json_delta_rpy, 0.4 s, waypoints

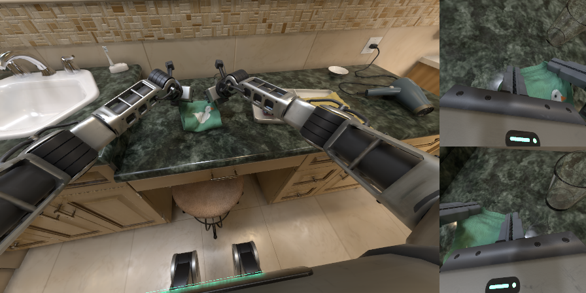R 709 -44 60, 65 42 -63, 54 -84 0, 4. L 701 53 60, 67 -21 -71, -30 -95 0, 3. Base. Head -8 50. Camera 117 -11 430, 64 -9 -77, -14 -99 0

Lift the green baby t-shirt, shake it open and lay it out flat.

{"right": {"position": {"x": -21.9, "y": -3.3, "z": 46.0}, "rotation": {"roll": 0.6, "pitch": -0.9, "yaw": 0.5}, "grip": 0.02}, "left": {"position": {"x": -24.3, "y": -3.2, "z": 45.6}, "rotation": {"roll": -0.8, "pitch": -3.4, "yaw": 1.1}, "grip": 0.02}, "base": {"forward": 0.0, "left": -0.1, "turn_left": 0.0}, "head": {"pan": -0.1, "tilt": 0.1}}
